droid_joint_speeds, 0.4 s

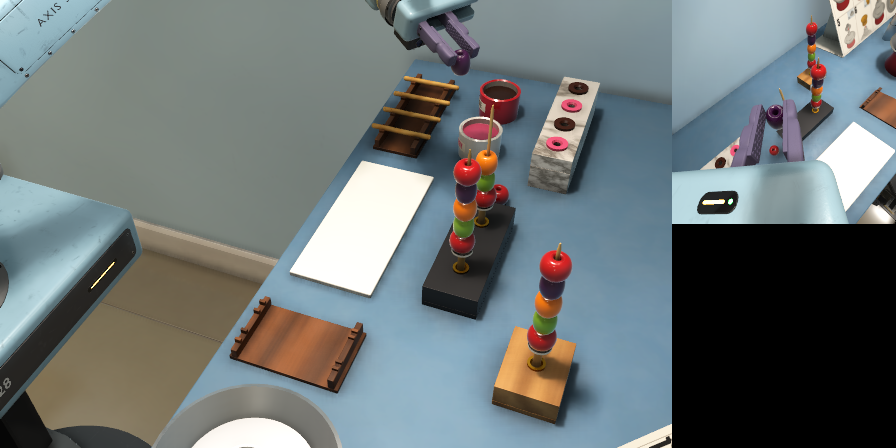R joints -58 56 8 71 -114 111 -87, 512 452 258, 78 -57 -26, -59 -80 0, 21. Torso joints 531. Camera 739 -334 740, -33 66 -68, 91 40 -5

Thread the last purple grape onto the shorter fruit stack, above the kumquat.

[0.14, 0.01, 0.04, -0.01, -0.06, -0.05, -0.14, 0.72, 0.002]
